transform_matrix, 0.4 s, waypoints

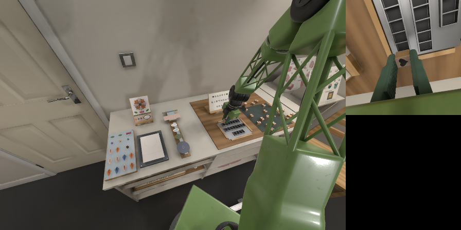R 656 198 57, 0 0 -100, -66 -75 0, 23. Base. Camera 8 236 687, 59 36 -73, 52 -85 0
matrix: 0.747 -0.664 -0.002 0.656 -0.664 -0.747 0.001 0.198 -0.002 0.001 -1.000 0.057; gripper: 0.023
base: 0.000 0.000 0.000

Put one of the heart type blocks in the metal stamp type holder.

matrix: 0.746 -0.666 -0.002 0.658 -0.666 -0.746 0.001 0.197 -0.002 0.001 -1.000 0.035; gripper: 0.000
